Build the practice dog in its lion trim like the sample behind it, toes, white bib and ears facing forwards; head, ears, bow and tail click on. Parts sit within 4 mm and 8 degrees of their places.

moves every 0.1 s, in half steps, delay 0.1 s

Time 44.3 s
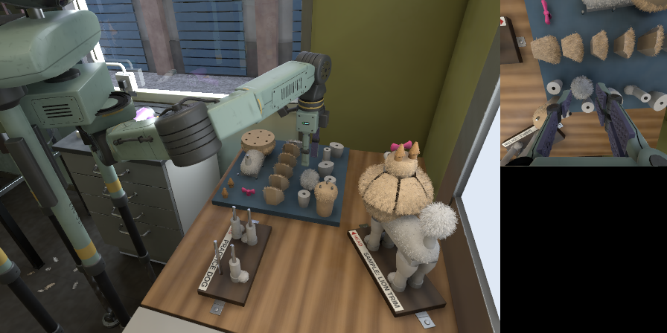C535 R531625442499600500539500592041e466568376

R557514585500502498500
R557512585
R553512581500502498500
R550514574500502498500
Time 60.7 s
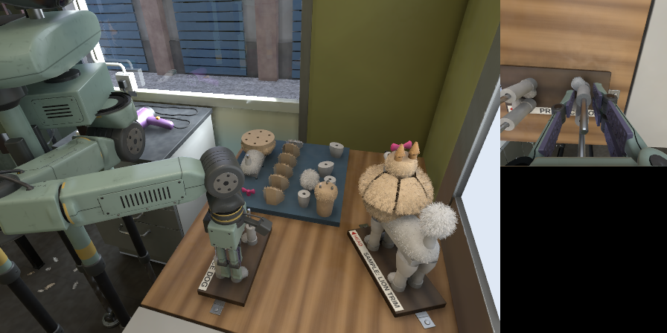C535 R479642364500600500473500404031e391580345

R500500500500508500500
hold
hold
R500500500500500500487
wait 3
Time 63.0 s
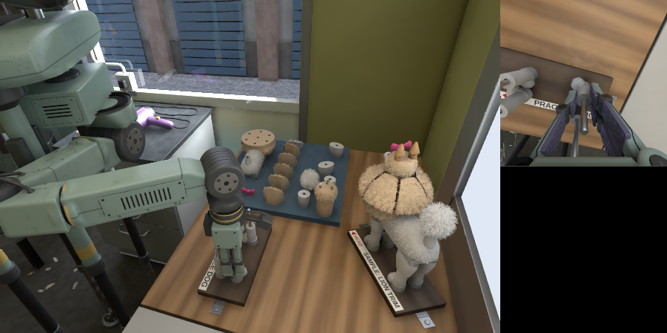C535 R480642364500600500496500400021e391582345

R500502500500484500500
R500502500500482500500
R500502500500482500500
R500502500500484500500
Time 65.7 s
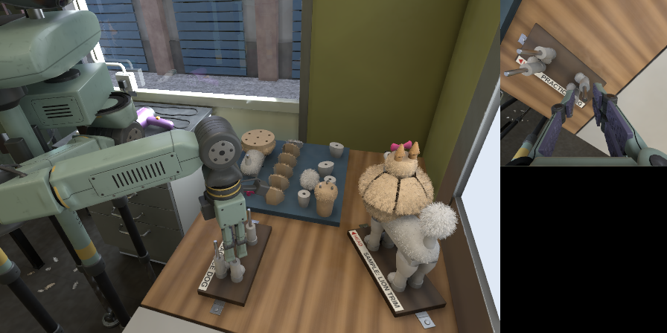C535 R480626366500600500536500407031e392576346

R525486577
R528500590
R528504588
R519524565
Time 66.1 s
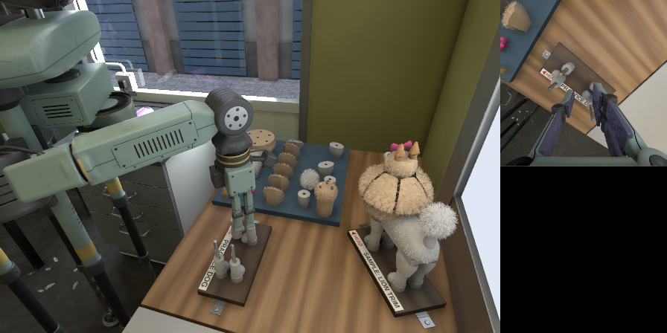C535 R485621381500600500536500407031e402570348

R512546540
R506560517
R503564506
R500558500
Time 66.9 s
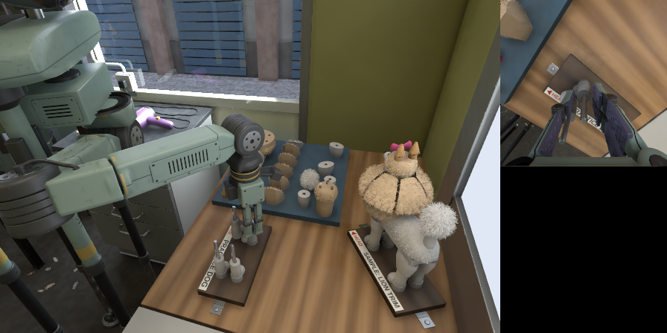C535 R488640390500600500536500407031e410576346

hold
hold
R500498500500500500487
R500500500
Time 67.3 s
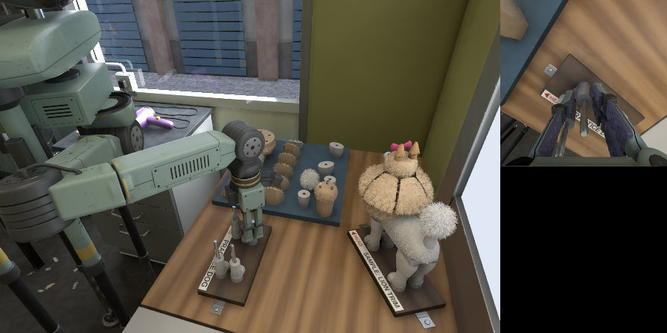C535 R488643390500600500536500407031e410578345

hold
hold
hold
hold
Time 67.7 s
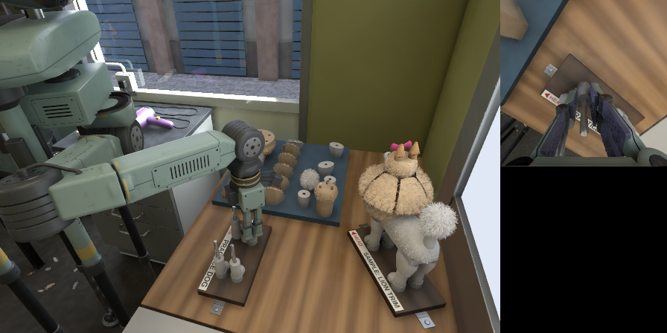C535 R488643391500600500536500407021e410578345

R500500500500502500500
R500500500500506500500
R500500500500512500500
R500500500500516500500
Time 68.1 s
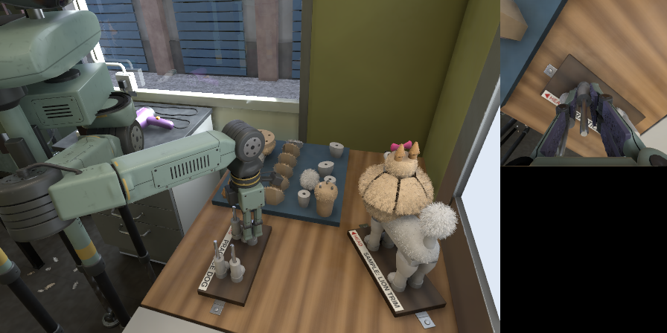C535 R488643391500600500534500406021e410577346

R500500500500516500500
R500500500500516500500
R498500498500518500500
R498500498500520500500
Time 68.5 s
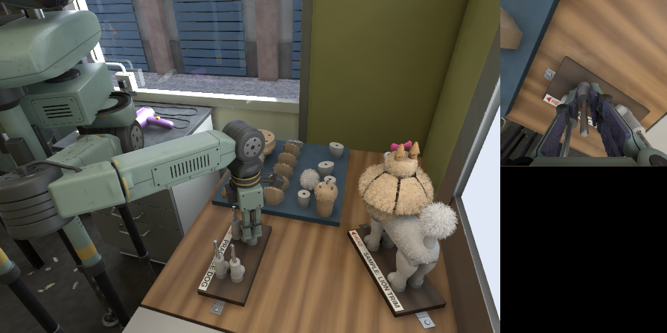C535 R488643391500600500523500403021e410576346

R498500500500518500500
R498500500500518502500
R498500500500518502500
R498500500498518500500
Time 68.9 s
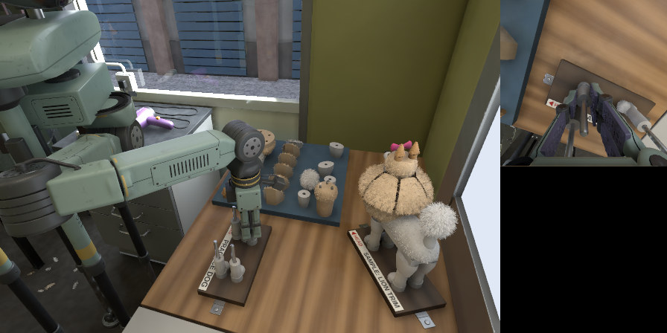C535 R488643391500600500510500400021e410575346

R498500500498518500500
R498500500500518502500e500504498
R498500500500518502500
R496500500500520500500
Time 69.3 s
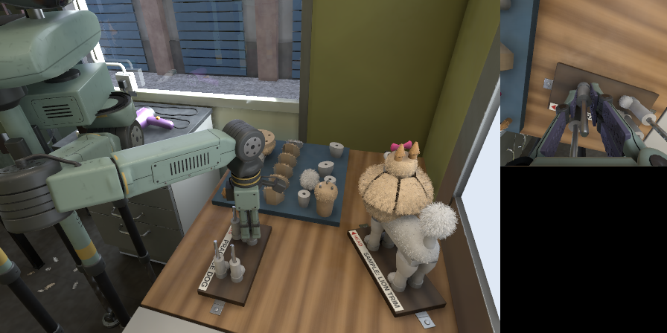C535 R488643391500600500497500400021e410575346

R496500500500518500500
R496500500500518502500
R498500500500520502500
R496500500500520500500
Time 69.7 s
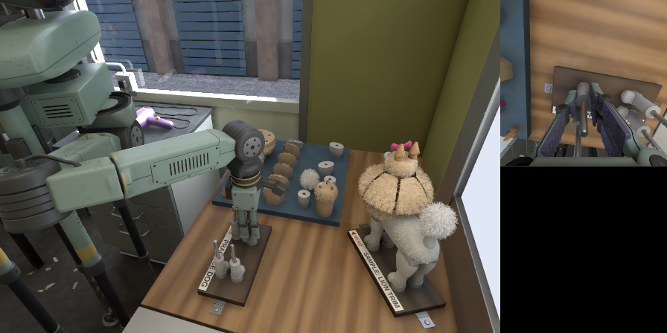C535 R488643390500600500484500401021e410574347

R498500500500518500500
R498500500500516502500
R498500500500516502500
R498500500500516500500
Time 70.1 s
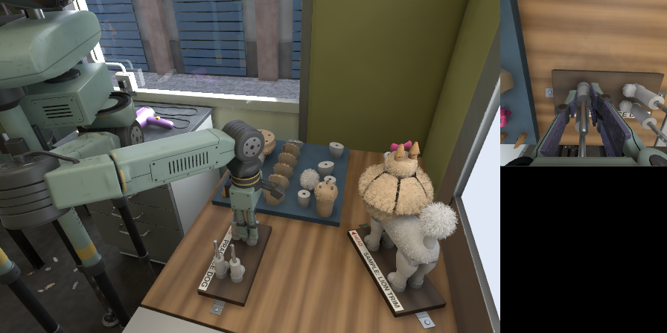C535 R488643390500600500470500405021e409573347

R498500500500514500500
hold
R500500500500502502510
hold
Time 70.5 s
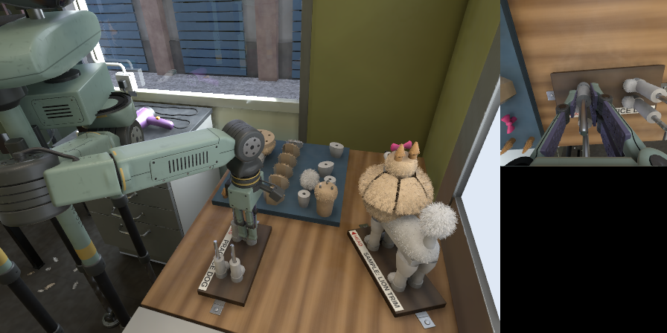C535 R488643390500600500461500408021e409572347

R498500500500500500500
hold
R500500500
R502500500500494500500
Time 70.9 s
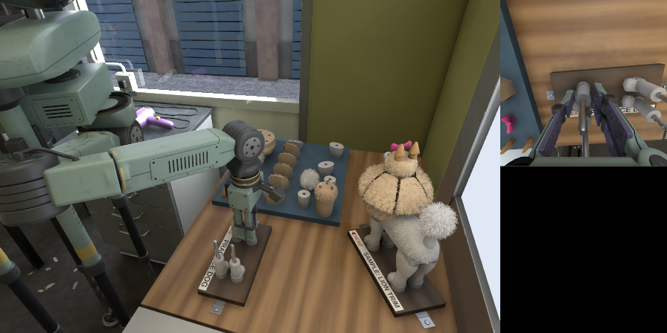C535 R488643390500600500461500408031e409572347

R502500500500488500500
R500500500500484500500
R500500500500482500500
R500500500500482500500
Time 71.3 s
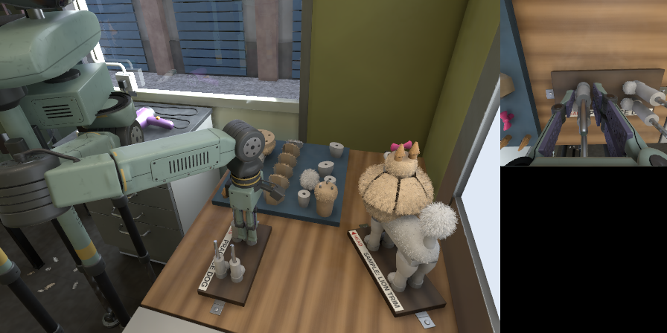C535 R488643390500600500468500405031e409572347

R500500500500482500500
R500500500500482500500
R500500500500484500500
R500500500500484500500
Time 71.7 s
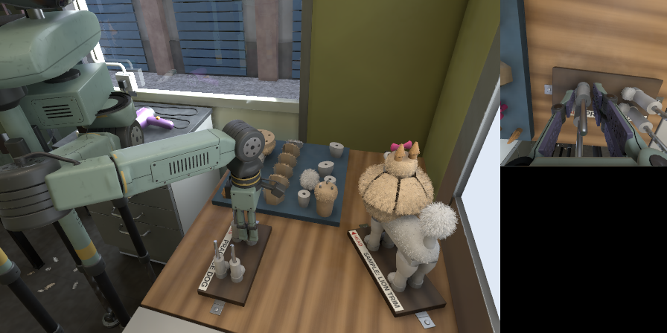C535 R488643390500600500481500402031e409573347

R500500500500482500500
R500500500500482500500
R500500500500482500500
R500500500500482500500
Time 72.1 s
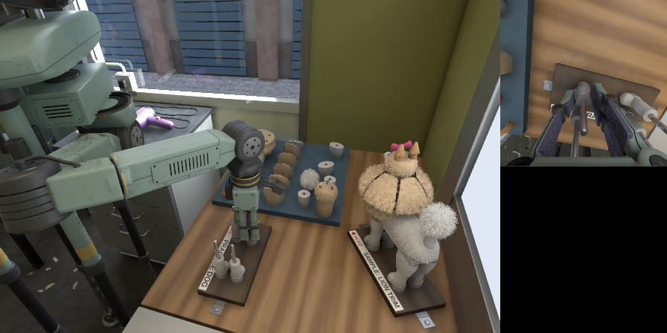C535 R488643390500600500494500400031e410575346

R500500500500482500500
R500500500500482500500
R500500500500484500500
R500500500500484500500
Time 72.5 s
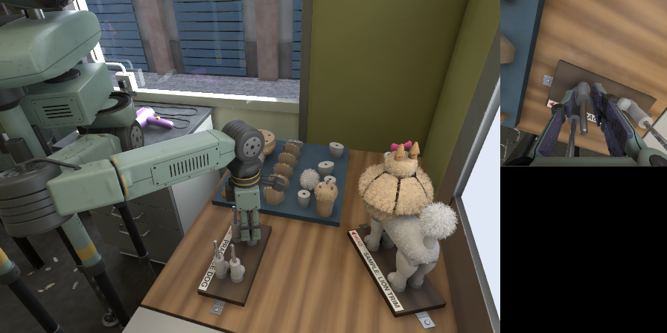C535 R488643390500600500508500400031e410576346

R500500500500482500500
R500500500500482500500
R500500500500482500500
R500500500500482500500
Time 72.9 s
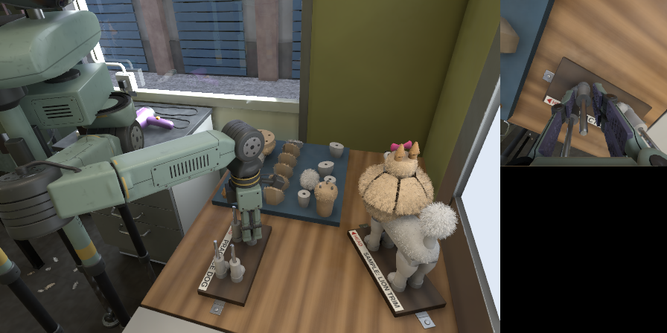C535 R488643390500600500521500402031e410577346

R500500500500484500500
R500500500500484502500
R500500500500486502500
hold
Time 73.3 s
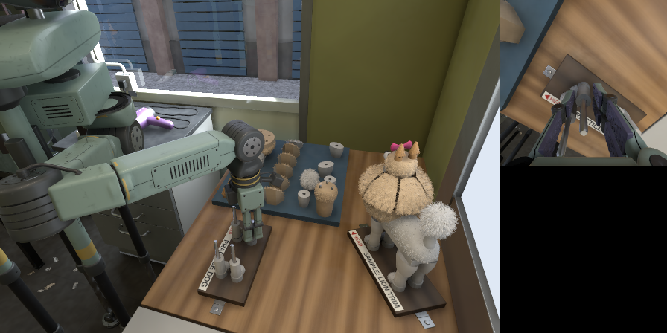C535 R488643390500600500533500406031e410578345

hold
R500500502500494498500
R500500502500488500500
R500500500500486500500
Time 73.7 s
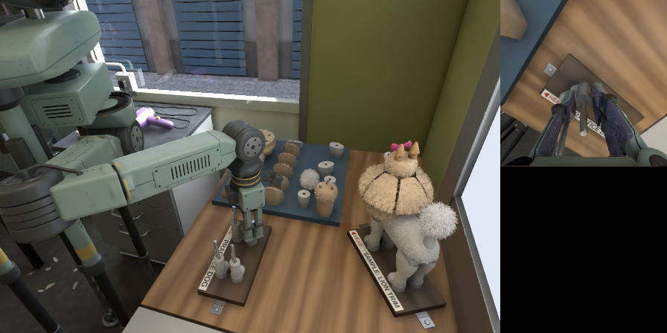C535 R488643390500600500538500407031e410578345

R502500500500486500500
hold
R500500500
hold
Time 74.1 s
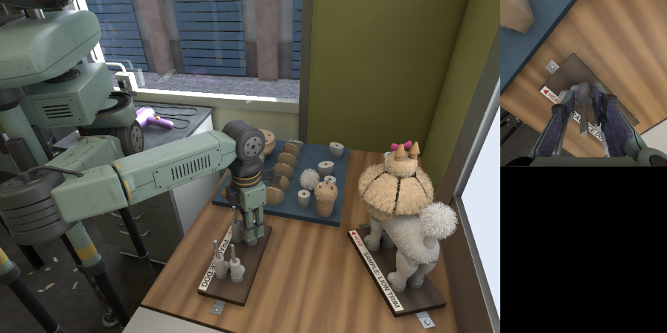C535 R488643391500600500546500411031e410579345

R500500500500500500487
hold
hold
hold
hold
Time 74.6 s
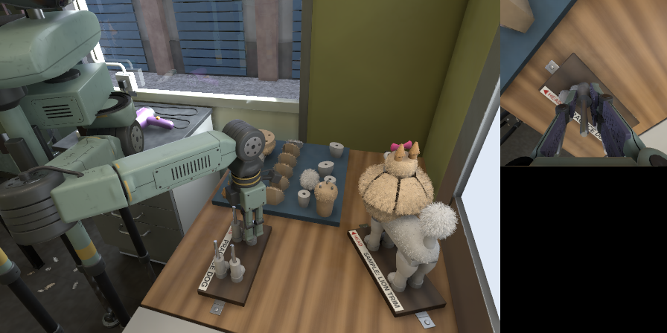C535 R488643391500600500546500411021e410579345

hold
R500500500500502500500
R500500500500508500500
R500500500500514500500
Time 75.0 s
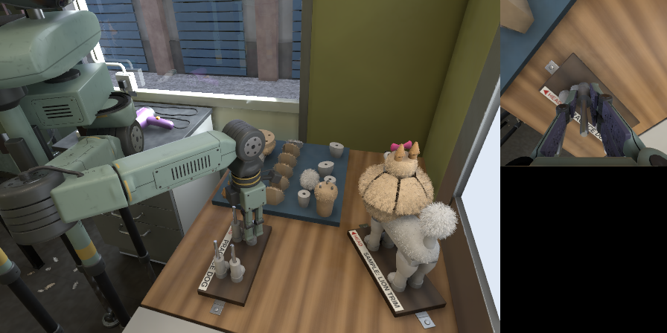C535 R488643391500600500545500411021e410579345

R500500500500518500500
R500500500500518500500
R500500500500518500500
R500500500500518500500
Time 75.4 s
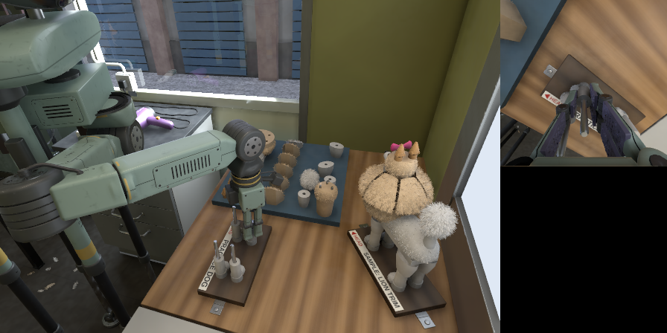C535 R488643391500600500533500405021e410578346

R500500500500518500500
R498500500500518500500
R498500500500518500500
R500500500500518500500
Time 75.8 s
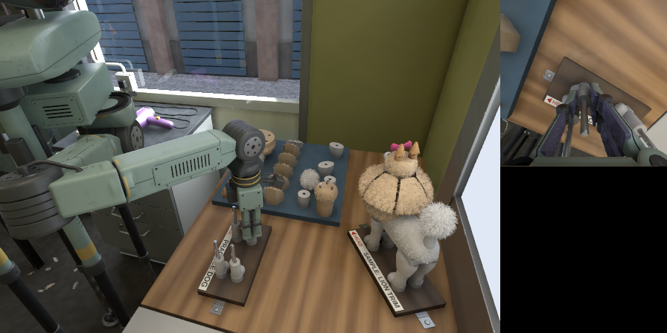C535 R488643391500600500519500402021e410577346

R500500500500520500500
R500500500500520500500
R500500500500518500500
R500500500500518500500
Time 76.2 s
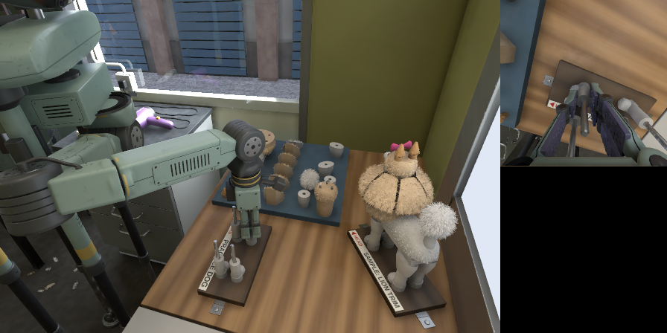C535 R488643391500600500505500400021e410575346

R500500500500518500500
R500500500500518500500
R500500500500518500500
R498500500500518500500
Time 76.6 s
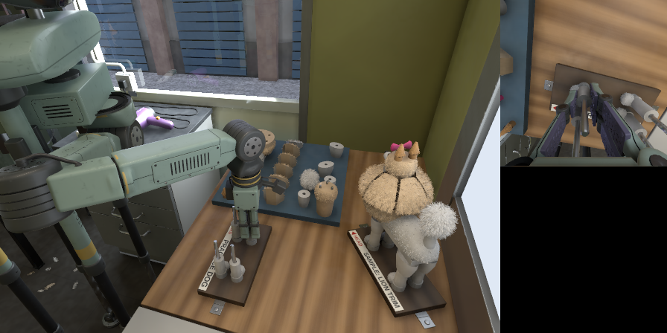C535 R488643391500600500491500400021e410574347

R498500500500518500500
R500500500500518500500
R500500500500518500500
R500500500500518500500
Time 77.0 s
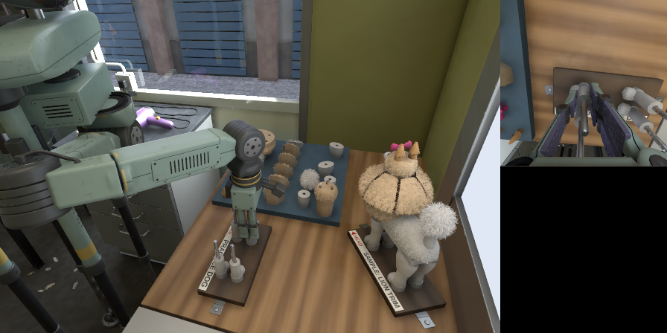C535 R488643391500600500477500403021e410573347

R500500500500518500500
R500500500498518500500
R498500500498518500500
R500500500500518500500
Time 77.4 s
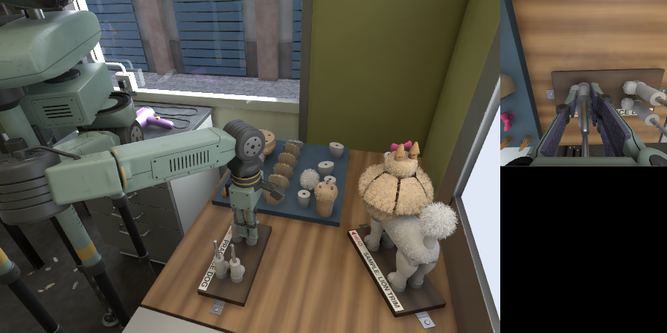C535 R488643391500600499464499407021e410571347

R498500500500518500500
R500500500500518500500
R500500500500518500500
R500500500500518500500e500506498
